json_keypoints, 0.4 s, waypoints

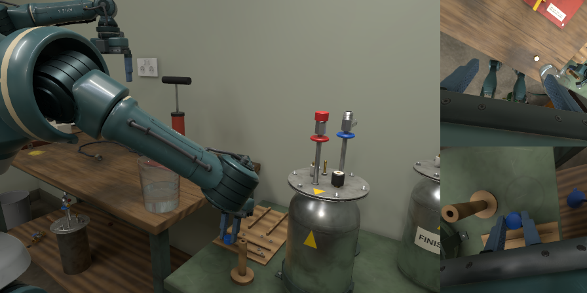R 374 -400 743, -26 6 -96, 29 96 -2, 26. L 484 27 1175, 0 0 -100, 0 -100 0, 110. Base. Camera -317 -609 1231, 91 31 -29, 32 -95 0
{"right": {"points": [404.7, -408.0, 858.9, 366.8, -422.4, 743.6, 380.3, -378.4, 742.9]}, "left": {"points": [483.9, 26.8, 1294.9, 483.9, -38.2, 1174.9, 483.9, 91.8, 1174.9]}, "base": [0.0, 0.0, 0.000]}

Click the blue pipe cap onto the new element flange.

{"right": {"points": [386.8, -436.7, 993.9, 355.1, -424.7, 878.4, 368.8, -410.1, 877.9]}, "left": {"points": [483.8, 26.8, 1295.0, 483.8, -38.2, 1174.9, 483.8, 91.8, 1175.0]}}
